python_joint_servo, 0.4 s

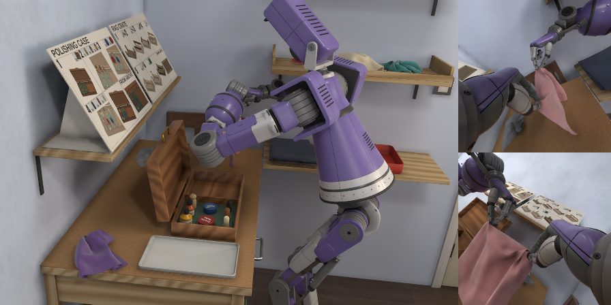R joints 32 37 10 110 101 -63 -50, 488 -197 237, 39 58 -71, 39 60 70, 0, tips 16 41 123, 18 55 124, 7 45 62, -10 43 56. L joints 78 32 -57 131 45 -73 32, 423 -46 239, 17 -20 -96, -61 75 -26, 0, tips 16 -40 123, 19 -54 124, 6 -45 63, -10 -43 56. Torso joints 454. Base. Camera -390 1459 826, 44 -81 -39, -87 -50 5
right.servo_j([0.553, 0.644, 0.173, 1.914, 1.762, -1.093, -0.875])
right.gripper.move(0.000)
right.move_thumb(0.016, 0.041, 0.123)
right.move_index(0.018, 0.055, 0.124)
right.move_middle(0.007, 0.045, 0.062)
right.move_ring(-0.010, 0.043, 0.056)
left.servo_j([1.361, 0.559, -0.990, 2.285, 0.793, -1.279, 0.560])
left.gripper.move(0.000)
left.move_thumb(0.016, -0.040, 0.123)
left.move_index(0.019, -0.054, 0.124)
left.move_middle(0.006, -0.045, 0.063)
left.move_ring(-0.010, -0.043, 0.056)
torso.move(0.454)
base.move(0.000, 0.000, 0.000)

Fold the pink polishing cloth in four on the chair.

right.servo_j([0.403, 0.598, 0.325, 1.973, 1.887, -1.126, -0.972])
right.move_thumb(0.017, 0.057, 0.117)
right.move_index(0.019, 0.040, 0.118)
right.move_ring(-0.010, 0.043, 0.055)
left.servo_j([1.356, 0.518, -1.016, 2.370, 0.765, -1.345, 0.619])
left.move_thumb(0.018, -0.055, 0.117)
left.move_index(0.020, -0.038, 0.117)
left.move_middle(0.006, -0.044, 0.064)
left.move_ring(-0.010, -0.042, 0.056)
